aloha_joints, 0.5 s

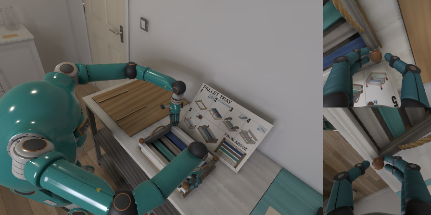R joints 95 58 -64 75 -93 93 -144, 597 -254 906, 0 -1 -100, 100 2 0, 34, tips 0 -26 145, 12 25 147, -12 25 147. L joints 100 42 -64 67 -96 95 139, 608 129 906, -1 0 -100, -6 100 0, 34, tips 0 26 145, 12 -25 146, -12 -25 146. Torso joints 429. Base. Camera 363 -626 1683, 17 74 -66, 99 -13 10
[1.739, 0.727, -1.117, 1.167, -1.668, 1.657, 2.430, 0.27, 0.000, 0.026, 0.145, 0.012, -0.025, 0.146, -0.012, -0.025, 0.146, 1.655, 1.012, -1.118, 1.305, -1.616, 1.626, -2.508, 0.27, 0.000, -0.026, 0.145, 0.012, 0.025, 0.147, -0.012, 0.025, 0.147, 0.429, 0.000, 0.000, 0.000]

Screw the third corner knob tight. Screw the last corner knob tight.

[1.733, 0.729, -1.107, 1.176, -1.675, 1.663, 2.805, 0.26, 0.000, 0.024, 0.145, 0.012, -0.023, 0.146, -0.012, -0.024, 0.146, 1.656, 1.015, -1.121, 1.308, -1.616, 1.624, -2.878, 0.26, 0.000, -0.024, 0.145, 0.012, 0.023, 0.147, -0.012, 0.023, 0.147, 0.429, 0.000, 0.000, 0.000]
